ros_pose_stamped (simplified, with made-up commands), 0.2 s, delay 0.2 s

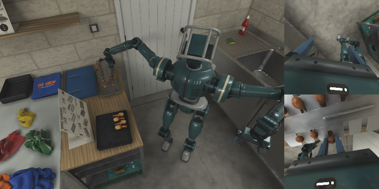R 11 -770 982, 1 1 -100, -65 -76 -1, 23. L 352 411 1171, 0 0 -100, 0 -100 0, 110. Base. Camera 924 185 1998, -56 -38 -73, -51 86 -6
right_pose: {position: {x: 0.0114, y: -0.7699, z: 0.9822}, orientation: {x: -0.938, y: 0.348, z: -0.002, w: 0.004}}
right_gripper: {position: 0.0231}
left_pose: {position: {x: 0.3516, y: 0.4106, z: 1.1713}, orientation: {x: -1.000, y: 0.000, z: 0.000, w: 0.000}}
left_gripper: {position: 0.1100}
base: {forward: 0.0000, left: 0.0000, turn_left: 0.000}

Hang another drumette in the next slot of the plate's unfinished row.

right_pose: {position: {x: 0.0313, y: -0.7869, z: 0.9801}, orientation: {x: -0.938, y: 0.348, z: -0.003, w: 0.003}}
right_gripper: {position: 0.0215}
left_pose: {position: {x: 0.3516, y: 0.4107, z: 1.1709}, orientation: {x: -1.000, y: 0.000, z: 0.000, w: 0.000}}
base: {forward: 0.0002, left: 0.0000, turn_left: 0.000}
